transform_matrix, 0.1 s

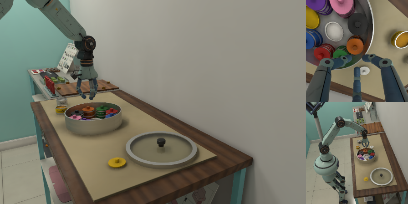R 508 144 116, 1 0 -100, 0 100 0, 31, tips 0 -24 146, 20 12 147, -21 12 147. Base. Camera 168 -977 444, 51 81 -30, 85 -53 1
matrix: -1.000 0.003 0.011 0.508 0.003 1.000 0.005 0.144 -0.011 0.005 -1.000 0.116; gripper: 0.031; thumb: 0.000 -0.024 0.146; index: 0.020 0.012 0.147; middle: -0.021 0.012 0.147
base: 0.000 0.000 0.000

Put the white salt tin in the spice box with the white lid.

matrix: -1.000 0.003 0.009 0.540 0.003 1.000 0.004 0.177 -0.009 0.004 -1.000 0.104; index: 0.021 0.012 0.147
